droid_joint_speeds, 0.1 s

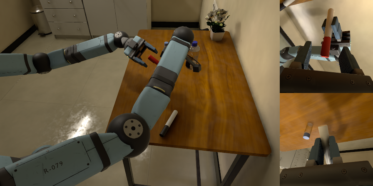R joints 81 6 -66 40 -95 89 -88, 813 -70 136, -4 35 -94, -87 -47 -14, 16. L joints 60 15 -46 64 116 -52 81, 777 9 170, 17 -98 -13, 84 7 54, 63. Torso joints 139. Camera 346 -556 642, 40 60 -69, 80 -59 -5

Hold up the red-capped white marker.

[0.00, -0.02, 0.02, -0.06, 0.03, 0.01, -0.04, 1.00, 0.02, -0.13, 0.01, -0.14, 0.01, -0.01, -0.06, 0.33, -0.001]
